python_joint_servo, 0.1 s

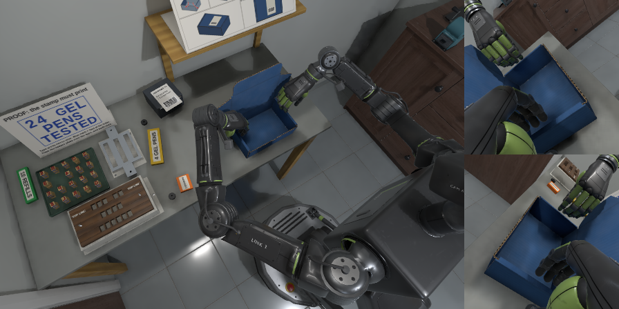R joints 58 31 -40 80 84 -90 -49, 528 -142 834, 0 0 -100, 9 100 0, 40, tips 15 19 125, 21 74 126, 4 74 126, -12 75 122, -28 77 110. L joints 70 29 -57 68 98 -85 -62, 546 120 835, 0 -2 -100, 9 100 -2, 40, tips 15 -19 124, 21 -75 126, 5 -74 125, -13 -75 122, -28 -77 110. Torso joints 300. Base. Camera 223 429 1668, 29 -28 -91, -59 -81 6
right.servo_j([1.017, 0.534, -0.692, 1.399, 1.472, -1.567, -0.853])
right.gripper.move(0.040)
right.move_thumb(0.015, 0.019, 0.125)
right.move_index(0.021, 0.074, 0.126)
right.move_middle(0.004, 0.074, 0.126)
right.move_ring(-0.012, 0.075, 0.122)
right.move_little(-0.028, 0.077, 0.110)
left.servo_j([1.222, 0.502, -0.997, 1.179, 1.715, -1.491, -1.075])
left.gripper.move(0.040)
left.move_thumb(0.015, -0.019, 0.124)
left.move_index(0.021, -0.075, 0.126)
left.move_middle(0.005, -0.074, 0.125)
left.move_ring(-0.013, -0.075, 0.122)
left.move_little(-0.028, -0.077, 0.110)
torso.move(0.300)
base.move(0.000, 0.000, 0.000)

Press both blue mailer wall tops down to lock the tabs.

right.servo_j([1.007, 0.539, -0.697, 1.399, 1.464, -1.564, -0.855])
right.gripper.move(0.039)
right.move_thumb(0.015, 0.019, 0.124)
right.move_index(0.022, 0.075, 0.126)
right.move_middle(0.004, 0.074, 0.125)
left.servo_j([1.209, 0.506, -0.998, 1.178, 1.706, -1.484, -1.086])
left.move_middle(0.005, -0.073, 0.124)
